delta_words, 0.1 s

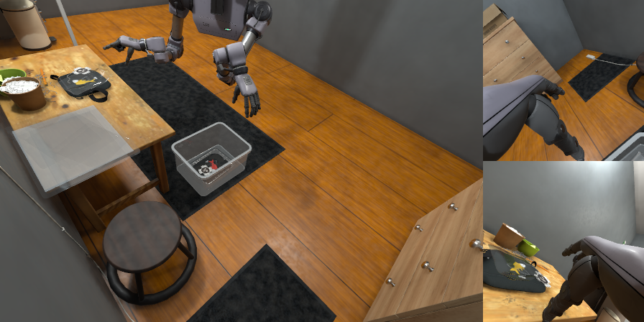R -576 635 1215, -71 68 -17, -66 -73 -16, 71, tips 15 -12 123, 26 105 125, 5 43 74, -11 41 66, -27 38 59. L 81 615 851, -1 100 -8, -58 5 81, 96, tips 15 12 123, 26 -105 124, 5 -106 125, -16 -106 122, -40 -102 103. Base. Camera 1249, 10 75 66, 99 -13 0

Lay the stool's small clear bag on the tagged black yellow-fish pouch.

done
